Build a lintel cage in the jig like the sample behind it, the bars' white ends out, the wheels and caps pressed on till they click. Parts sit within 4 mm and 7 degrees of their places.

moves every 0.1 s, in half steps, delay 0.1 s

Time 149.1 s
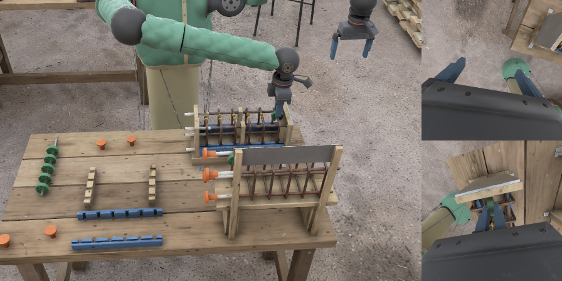C543 R560743553499600500507500400012e436662560 L623708590500600500401500487110e647665714

R498502502
R498500502
hold
R498498502
hold
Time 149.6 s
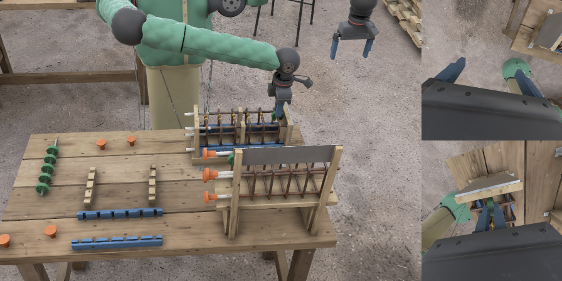C543 R560743553499600500507500400012e436662560 L623707590500600500401500487110e647665714

hold
R498498502500500498517
hold
hold
hold
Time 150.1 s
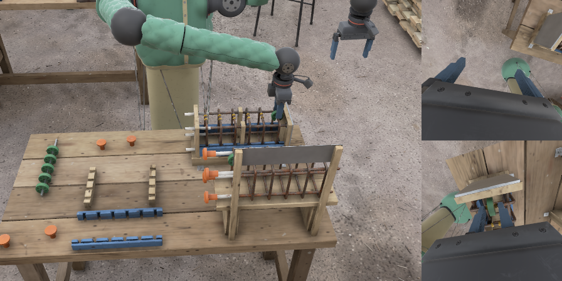C543 R560744553500600500507500400029e436662560 L623707590500600500401500487110e647665714

R496490504
R496476502e510494506
R482464500
R460458499
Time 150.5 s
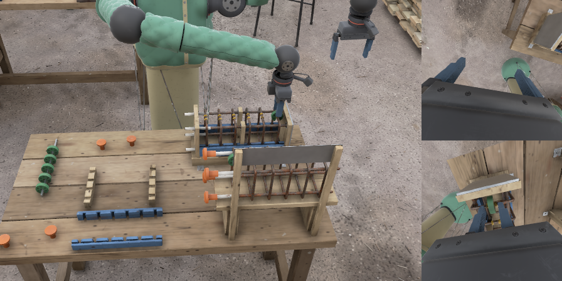C543 R560741553500600500507500400029e435660560 L623707590500600500401500487110e647665714

R434464497
R414472496
R404482494
R398490494500500500500
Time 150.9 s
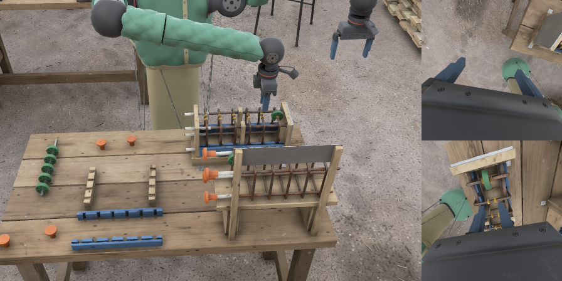C543 R545734552500600500507500400029e422655559 L623707590500600500401500487110e647665714

R392496494e412496492
R392498494e414496496
R390496494
R392496494
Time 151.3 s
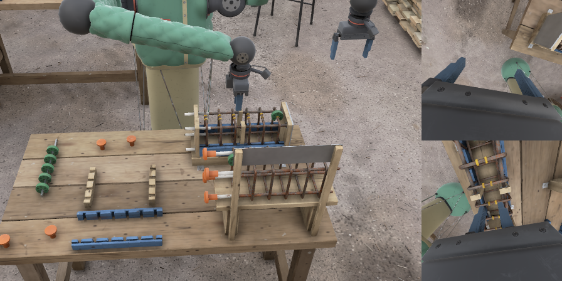C543 R522734550501600500507500400029e400652557 L623707590500600500401500487110e647666714

R390498492
R394498494e414506508
R392498494e412506512
R394498494e410508516
